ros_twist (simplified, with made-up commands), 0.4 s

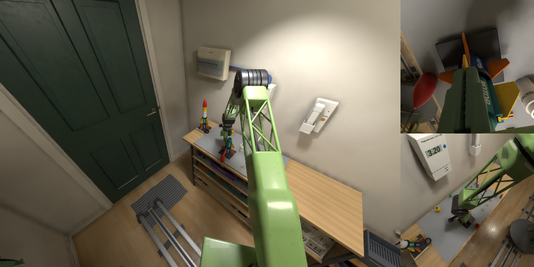R 930 156 125, 0 0 -100, 85 -52 0, 2. Base. Camera 24 210 931, 76 14 -63, 18 -98 0

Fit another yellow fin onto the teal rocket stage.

twist: {linear: {x: 0.000, y: 0.000, z: 0.000}, angular: {x: 0.00, y: 0.00, z: 0.00}}
gripper: {position: 0.014}
cmd_vel: {linear: {x: 0.000, y: 0.000}, angular: {z: 0.000}}
